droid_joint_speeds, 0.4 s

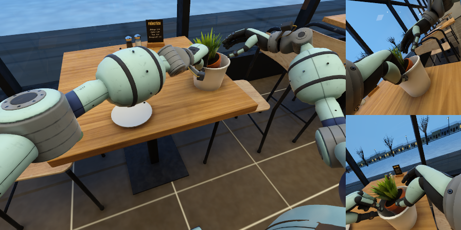R joints 37 46 4 74 88 -62 13, 658 -443 157, 33 78 -53, 94 -25 21, 56, tips 15 11 125, 21 82 126, 4 82 126, -13 83 122. L joints 82 -17 -89 48 48 -21 36, 638 -335 107, 33 -43 -84, -51 67 -54, 0, tips 16 -39 124, 17 -54 126, 6 -45 63, -11 -43 55. Torso joints 248. Camera 124 -28 442, 67 -25 -70, -34 -94 0

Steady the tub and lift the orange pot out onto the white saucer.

[0.00, -0.01, 0.00, -0.01, 0.00, 0.01, -0.01, 0.07, 0.000, -0.034, 0.000, 0.000, 0.035, 0.000, 0.000, 0.035, 0.000, 0.000, 0.035, 0.000, 0.00, 0.00, 0.00, 0.00, 0.00, 0.00, 0.00, 0.99, 0.000, 0.000, 0.000, 0.000, 0.000, 0.000, 0.000, 0.000, 0.000, 0.000, 0.000, 0.000, 0.000]
